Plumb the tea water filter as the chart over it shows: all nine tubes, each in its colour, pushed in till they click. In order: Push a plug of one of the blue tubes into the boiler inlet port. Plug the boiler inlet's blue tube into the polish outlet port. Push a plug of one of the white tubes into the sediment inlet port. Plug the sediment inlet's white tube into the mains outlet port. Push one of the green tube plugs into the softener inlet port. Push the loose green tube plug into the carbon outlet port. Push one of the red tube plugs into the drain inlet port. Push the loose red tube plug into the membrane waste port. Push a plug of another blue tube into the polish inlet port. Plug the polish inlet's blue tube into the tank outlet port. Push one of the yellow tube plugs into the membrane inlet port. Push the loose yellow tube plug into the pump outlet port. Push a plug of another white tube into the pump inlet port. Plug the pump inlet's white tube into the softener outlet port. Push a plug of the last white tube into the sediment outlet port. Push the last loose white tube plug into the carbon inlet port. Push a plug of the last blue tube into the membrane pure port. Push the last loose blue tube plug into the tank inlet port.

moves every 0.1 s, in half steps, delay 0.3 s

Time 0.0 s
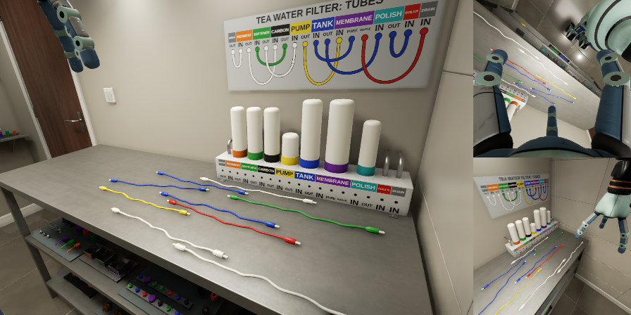C521 R433493338500600500406500535142t500418647i571541647m429541647e349451334

hold
R501502519500504500500
R500504548501510503500
R497506577502516504500
R496508599502522504500
R490510610502524504500
R482510612504526505500
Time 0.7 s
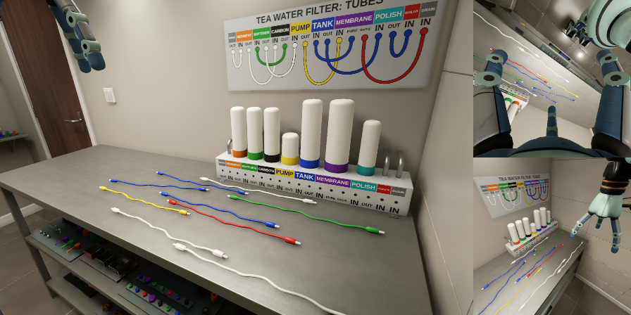C521 R433494345499600500408499540142t500418647i571541647m429541647e350451334

R473512611504528505500
R462512610505528503500
R451512605507528504500
R440512599507528504500
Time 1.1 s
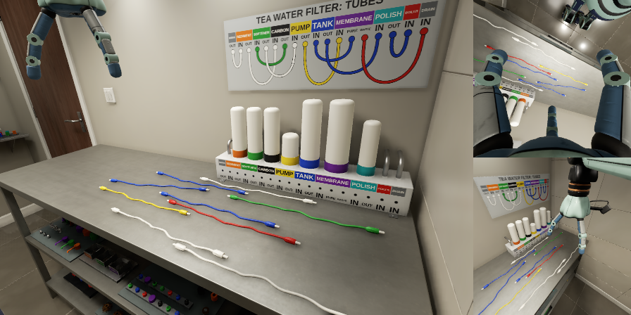C521 R430496368496600502417496556142t500418647i571541647m429541647e353452335

R433512593507526504500
R424512588506526506500
R416512581506526506500
R413512574505526503500
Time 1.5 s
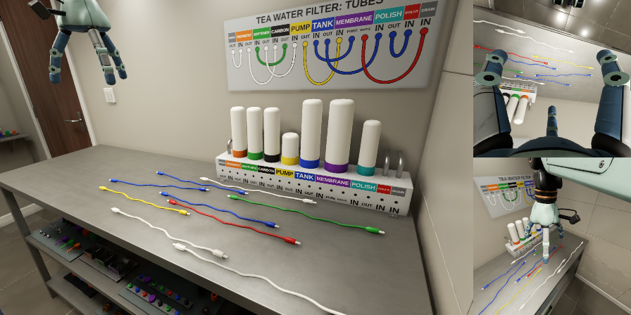C521 R418499391495600506431492572142t500418647i571541647m429541647e354452336

R419510564505522503500
R430508552505518503500
R456506532505512503500
R481502512
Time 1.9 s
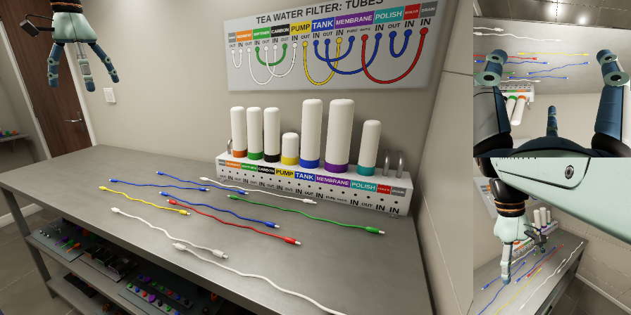C521 R401501408494599509446489583142t500418647i571541647m429541647e351451335

hold
R500500500
hold
B500499500
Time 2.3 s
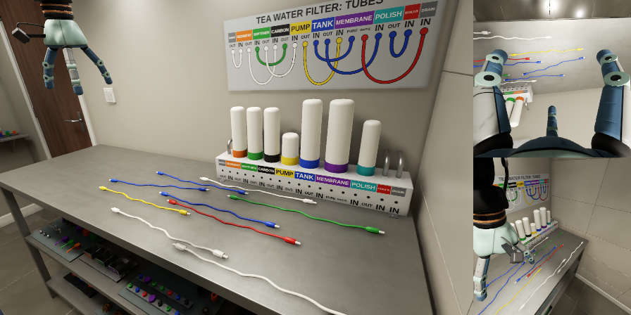C521 R393502414493599512452486587142t500418647i571541647m429541647e350451334

B500497499
B501494499
B501491498
B502487497
B502484497
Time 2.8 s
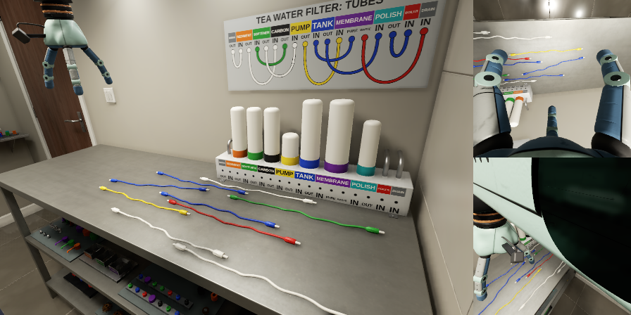C521 R393502413493599512452486587142t500418647i571541647m429541647e350451333

B502482496
B502480495
B503477495
B503474495
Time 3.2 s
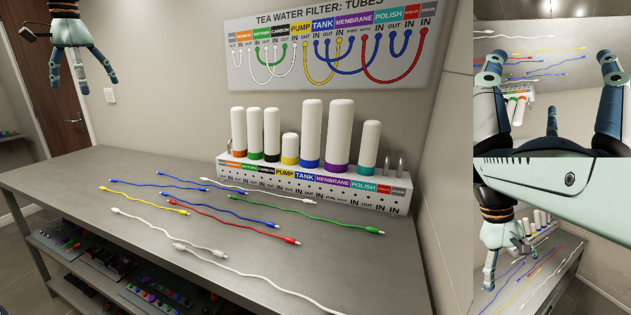C521 R399502412493599512452486587142t500418647i571541647m429541647e356451332

B503472494
B504469493
B504468493
B504467493
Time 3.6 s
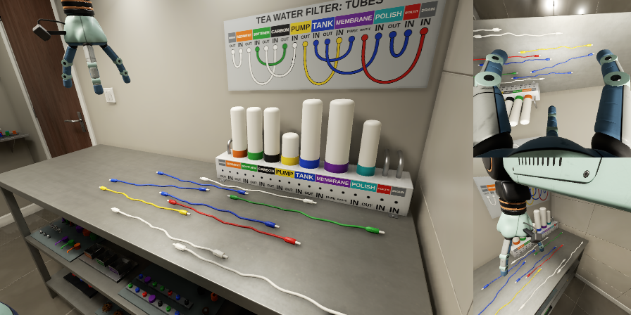C521 R410502409493599513454486588142t500418647i571541647m429541647e365451330

B504465492
B504463492
B504462492
B504462492
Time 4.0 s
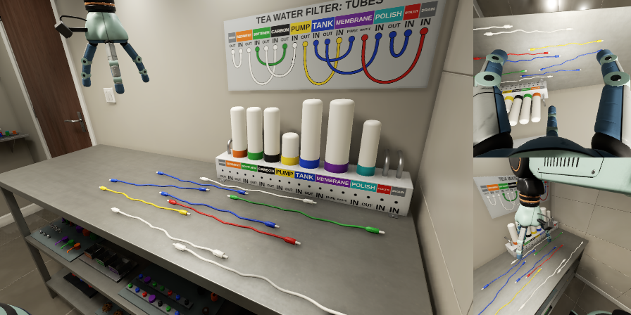C521 R425502404494599513456486589142t500418647i571541647m429541647e379451326

B505461492
B505461492
B504461491
B504461491
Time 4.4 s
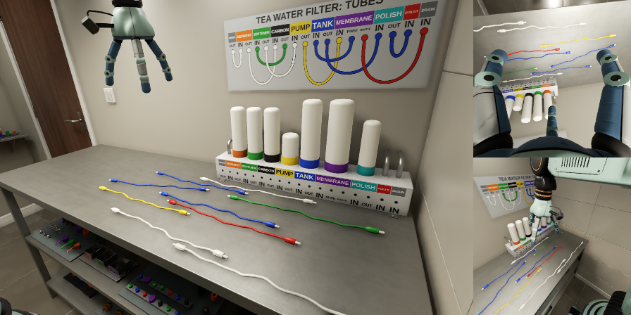C521 R443502398494599513458486590142t500418647i571541647m429541647e395451321

B504461492
B505462492
B505463492
B504464492
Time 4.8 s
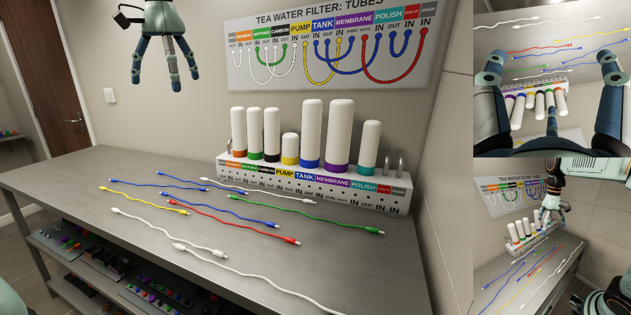C521 R462502391494599513460486591142t500418647i571541647m429541647e411451315

B504465492
B504467493
B503469493
B503471494
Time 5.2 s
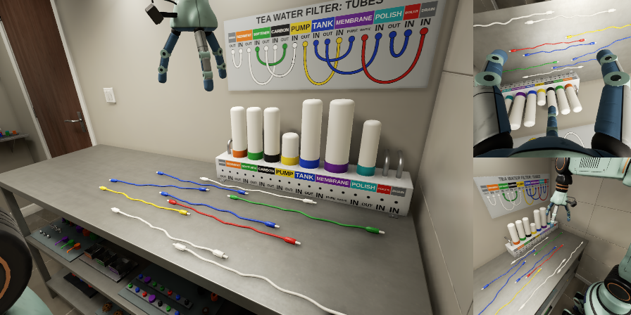C521 R479502384495599513462486592142t500418647i571541647m429541647e427451310

B503473494
B503475495
B503477495
B503480496
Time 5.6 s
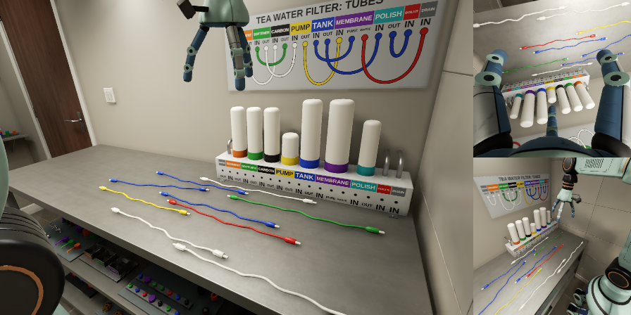C521 R494502378495599513464486592142t500418647i571541647m429541647e440451304

B502483496
B501486497
B501489498
B501491498
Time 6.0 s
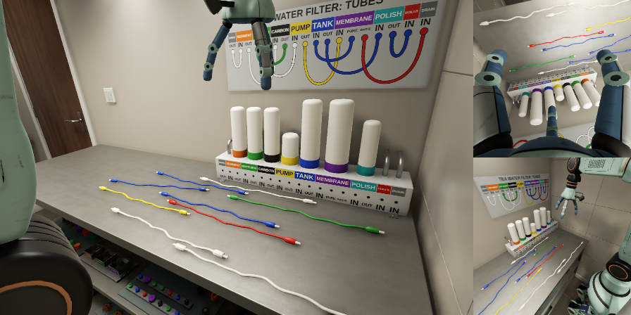C521 R505502373495599513466486593142t500418647i571541647m429541647e450451301

B501494498
hold
hold
hold
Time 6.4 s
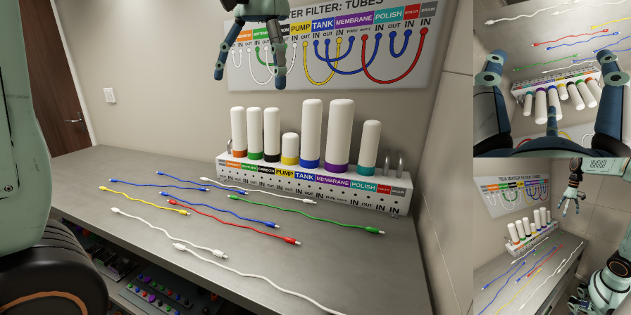C521 R510502370495599513466486593142t500418647i571541647m429541647e454451298

hold
hold
hold
hold
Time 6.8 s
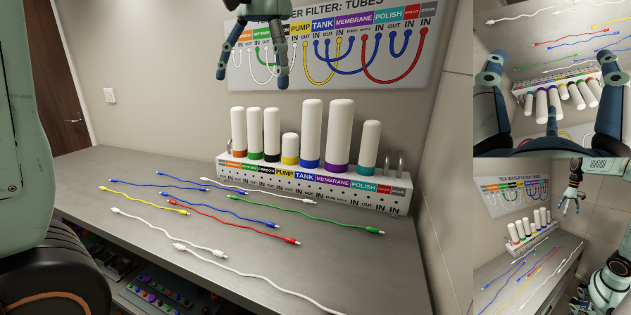C521 R510502370495599513467486593142t500418647i571541647m429541647e455451298

hold
R500508500e500508500
R500524500e500524500
R499538497e499540502
R499546497e500546500
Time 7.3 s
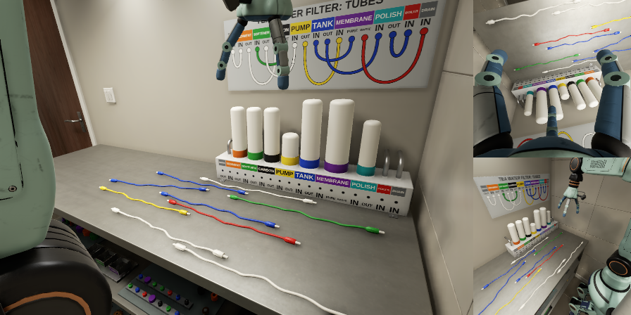C521 R510502370495599513467486593142t500418647i571541647m429541647e455451298

R500550500500500500500e500544500
R501546503e500540500
R501540503e500540500
R500536500e500540500
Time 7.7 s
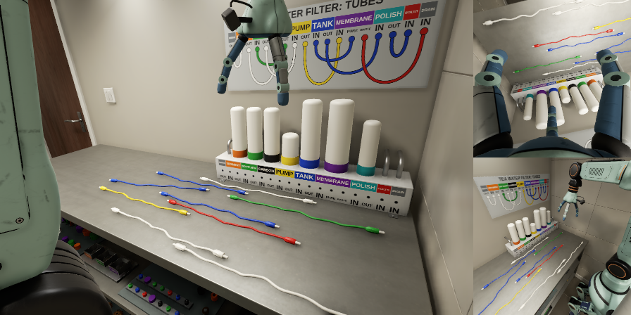C521 R510510370495599513467486593142t500418647i571541647m429541647e455458298

R501538498e500540500
R500540500e500540500
R500538500e498538499
R500532500e498538499
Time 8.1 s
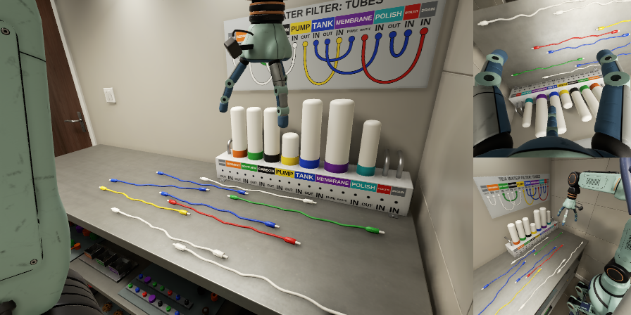C521 R510520370495599513467486593142t500418647i571541647m429541647e455467298

R500518500e500530500
hold
hold
hold
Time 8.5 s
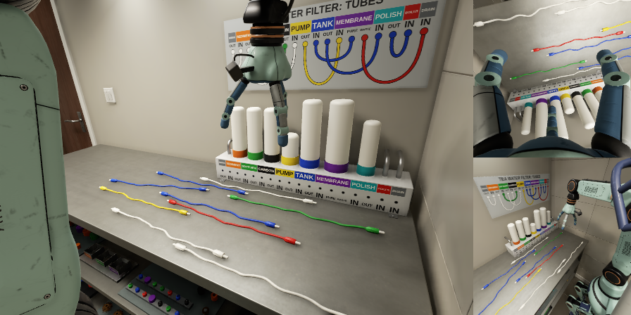C521 R510528370495599513467486593142t500418647i571541647m429541647e455476299

hold
hold
Rt500503500
Rt500520505
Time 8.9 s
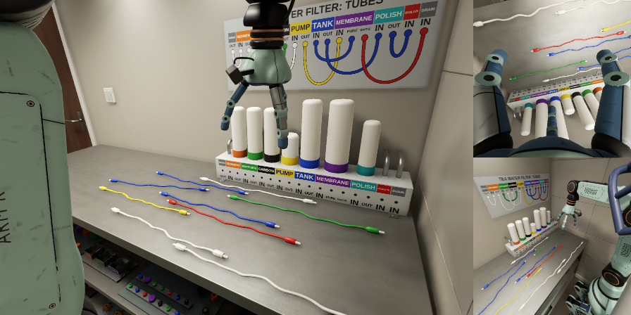C521 R510528370495599513467486593142t500418647i571541647m429541647e455477299

Rt500536508
Rt500536506
Rt500540499
Rt500542490
Rt500540486
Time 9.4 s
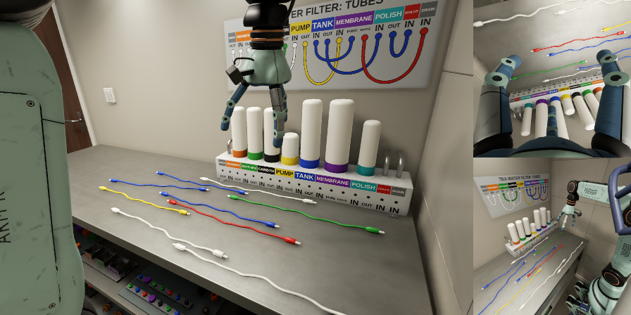C521 R510528370495599513467486593131t500444653i571541647m429541647e455477299

Rt500536479
Rt500532473
Rt500527468
Rt500518472
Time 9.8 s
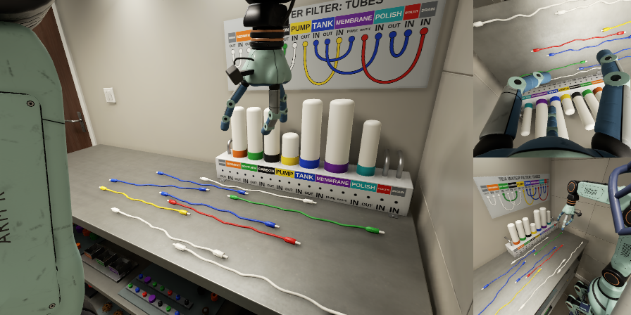C521 R510528370495599513467486593097t500495643i571541647m429541647e455477299

Rt500509484
Rt500501499i497498500m503498500
Rt500500498i488493503m512493503
Rt500500497i476486506m524486506
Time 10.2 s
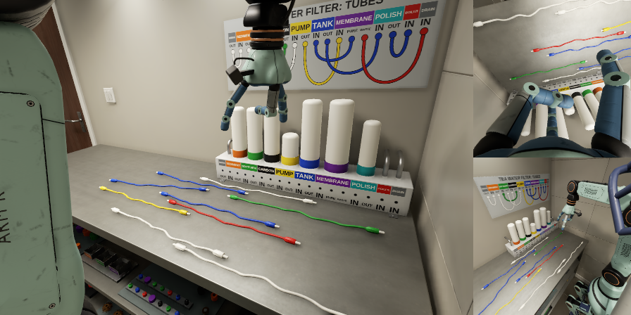C521 R510528370495599513467486593111t500527607i571541647m429541647e455477299

Rt500501495i476486505m524486505
Rt500500495i476486502m524486502
Ri476486499m524486499
Ri477487497m523487497
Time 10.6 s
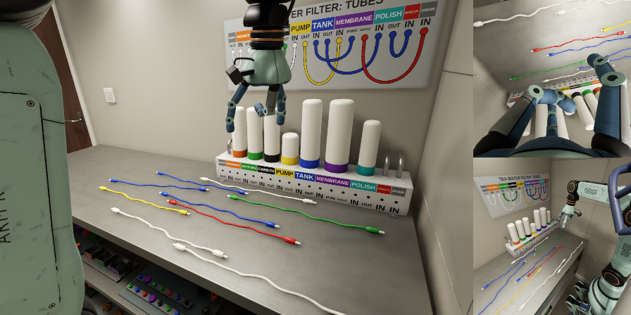C521 R510528370495599513467486593088t500528604i555532651m445532651e455477299

Ri482490495m518490495
Ri488493495m512493495
hold
Rt500500501
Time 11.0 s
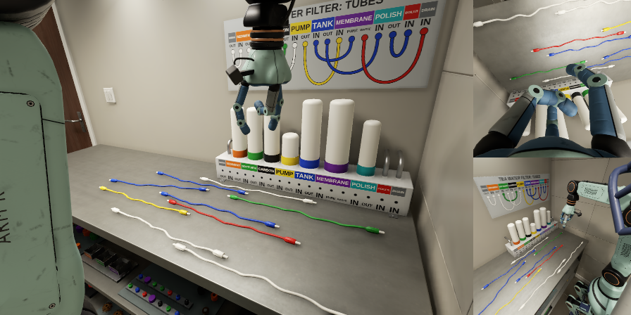C521 R510528370495599513467486593044t500528600i527515650m473515650e455477299

hold
Rt500500501
Rt500500502 E502500
E519502
E548506
E580509
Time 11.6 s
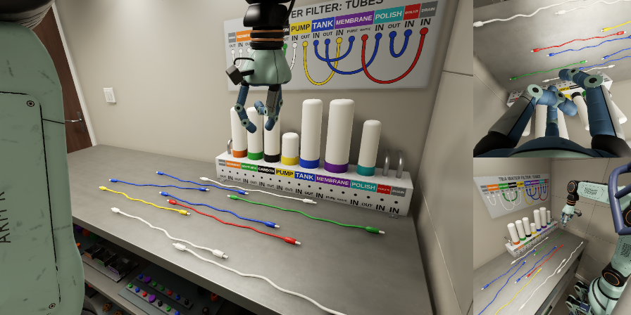C521 R510528370495599513467486593031t500528600i518511646m482511646e455477299

E600512
E603512
E585510
E553506
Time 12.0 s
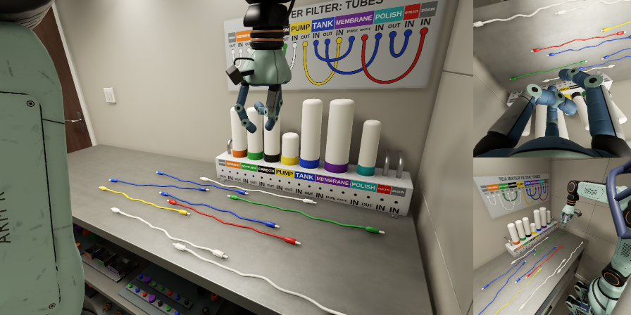C521 R510528370495599513467486593031t500528602i518511646m482511646e455477299

hold
hold
hold
hold
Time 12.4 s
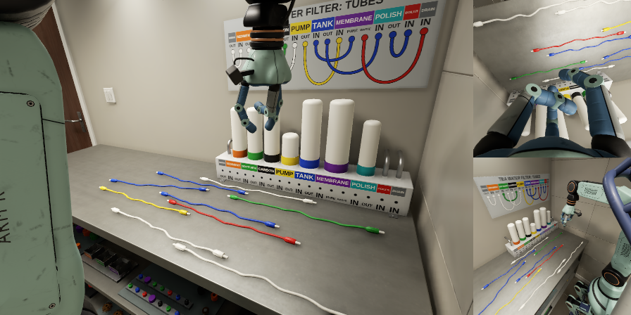C521 R510528370495599513467486593031t500528602i518511646m482511646e455477299

hold
hold
R494520519503520500500
R488540538506542501500
R483556555508558501500
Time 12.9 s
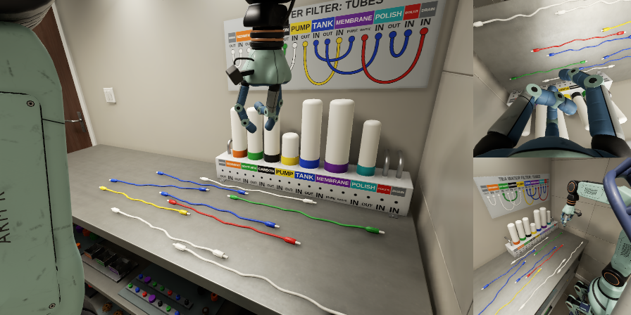C521 R510528370495599513467486593031t500528602i518511646m482511646e455477299

R481564566510566500500
R481568571510572500500
R479570573510574497500
R479572573511574494500
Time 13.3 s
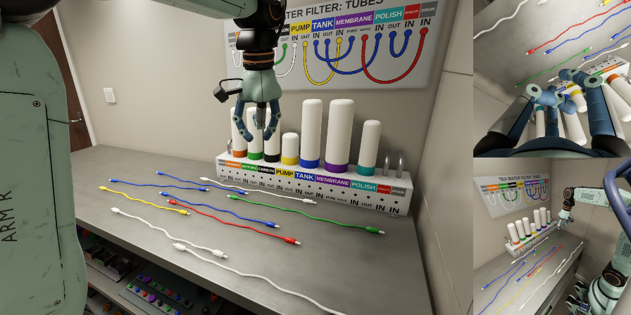C521 R508538379500598518499482598031t500528602i518510646m482511646e455477299

R479572575511574494500
R480570577509572496500
R481572579508574494500
R479574580508576491500
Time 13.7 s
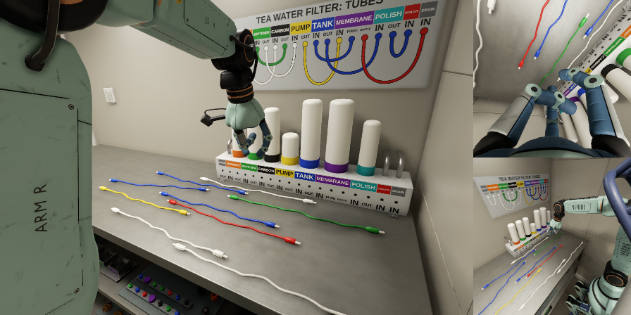C521 R504553395514597521551475583031t500528602i518510646m482510646e458478303

R479572580507574490500
R482572580506574491500
R484572583503574490500
R484572583503568490500
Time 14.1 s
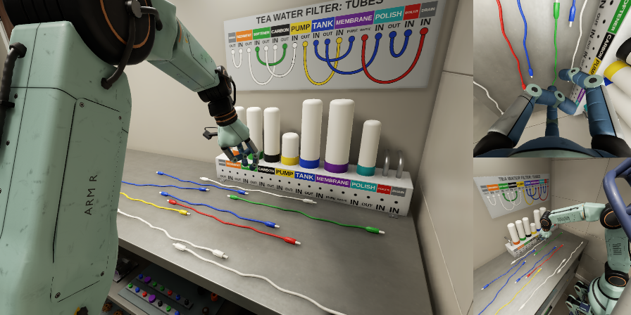C521 R500569412529595514585468542031t500528602i518510646m482510646e462484319

R484572583501560492500
R488558568501540494500
R491542552502522496500
R496522528
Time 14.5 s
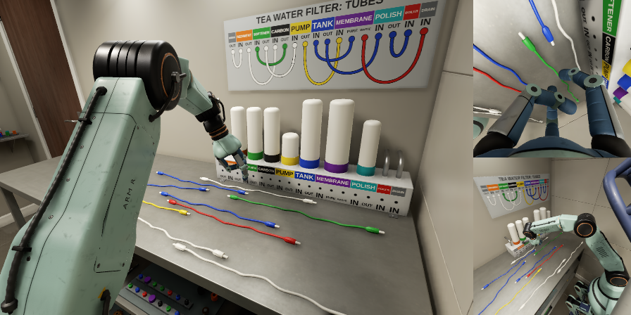C521 R496584430539592497592461494031t500528602i518510646m482510646e462500346

R497508510502502499500
R500500503
hold
hold
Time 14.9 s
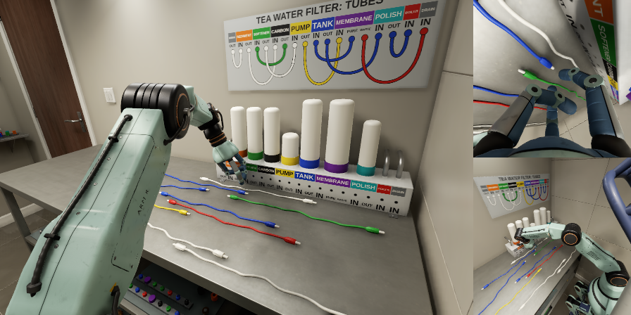C521 R495592439540591491589459480031t500528602i518510646m482510646e461516360

hold
R489520508500502500500
R479542515500506500500
R479550515500506500500
R489546508501504502500
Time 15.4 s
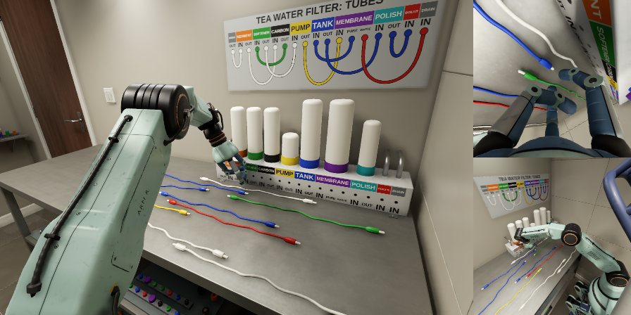C521 R495592439540591491589459479031t500528602i518510646m482510646e461516360

R494536502
R498524501
R500512500
hold
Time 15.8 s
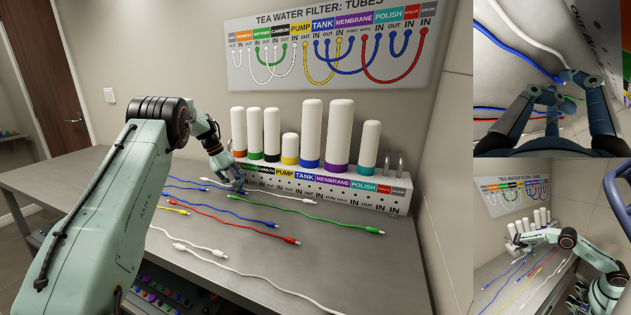C521 R491603442539591490588460476031t500528602i518510646m482510646e460522365

R500504500i500500501m500500501
hold
Rm499499502
Ri500499501
hold
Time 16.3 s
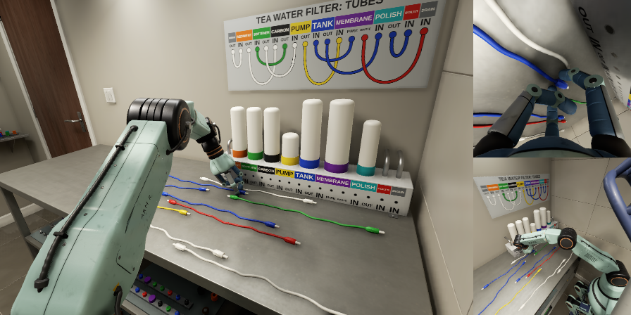C521 R491605442539591490588460476031t500528602i518511646m482511646e460523365

R502506499m498498501
hold
Ri500500499m499500499
R502502499i501500498
R502498499m498500498
hold
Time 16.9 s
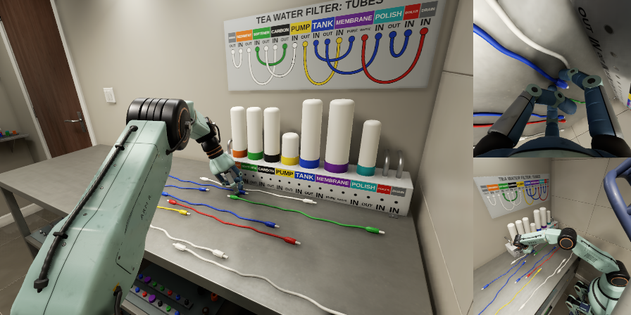C521 R491604442539591490588460476030t500528602i518510647m482510647e460523365

Rm499500500
Ri500500501m500500501
hold
Ri490495501m509495501
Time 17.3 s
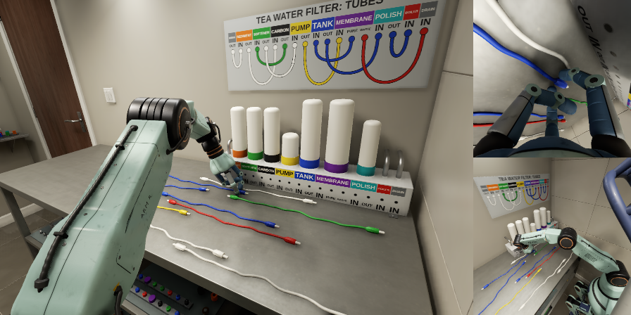C521 R491604442539592490588460476032t500528602i519510645m481510645e460523365

Ri483491494m517491494
Ri482490492m518490492
Ri481489487m519490488
Ri480490486m521492486
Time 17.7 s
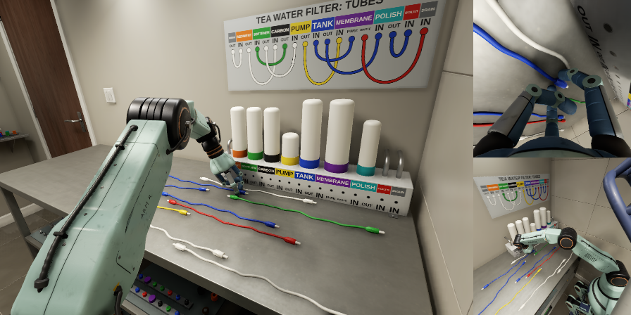C521 R491604442539592490588460476026t500528602i515508647m484508647e460523365

Ri480493486m521495486
Ri481497488m519498488
Ri481498489m519499489
Ri482498489
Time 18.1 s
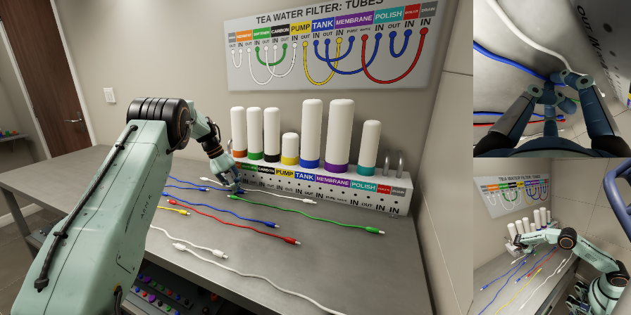C521 R491604442539592490588460476015t500528602i509499643m491499643e460523365

hold
hold
R500496500
R502490499
R508474494
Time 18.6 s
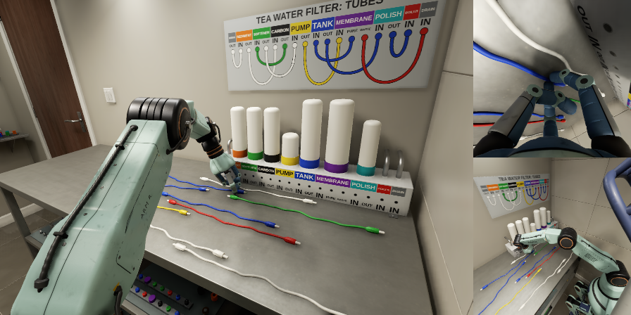C521 R491604442539592490588460476015t500528602i509499643m491499642e460523365

R519458489500498500500
R537448476500490500500
R552448462499484498500
R565456447499476498500
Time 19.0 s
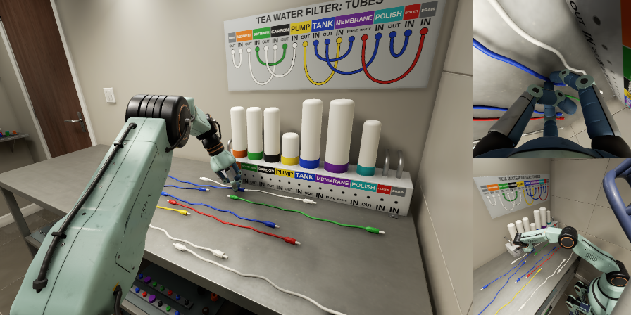C521 R492600441539592490588460476015t500528602i509499643m491499642e460521364

R575468437500468500500
R580478433498466501500
R582486432500464500500
R582490432500462500500
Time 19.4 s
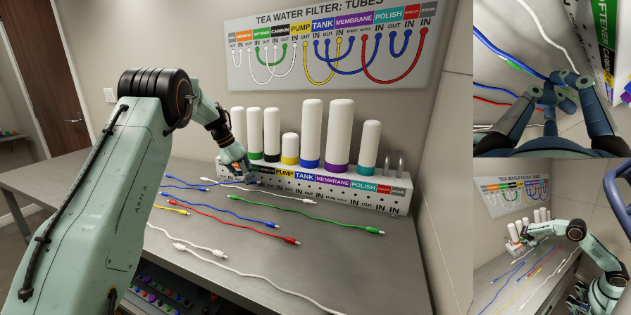C521 R504590432541591496591459490015t500528602i509499643m491499642e464510355

R581490431499462498500
R581490431499464498500
R582490432500464500500
R582488432500462500500
